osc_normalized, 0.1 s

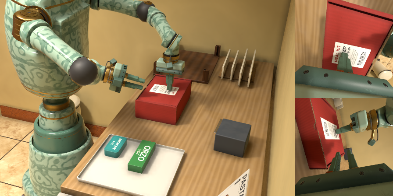R 448 -76 145, 94 23 -26, 27 0 96, 22. L 551 13 105, 1 0 -100, -100 6 -1, 0. Base. Camera 830 -1368 832, -23 84 -49, 96 27 2

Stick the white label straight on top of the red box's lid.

[0.000, -0.009, 0.004, 0.000, 0.000, 0.000, 0.61, -0.024, 0.004, -0.024, 0.000, 0.000, 0.000, 1.00, 0.000, 0.000, 0.000]
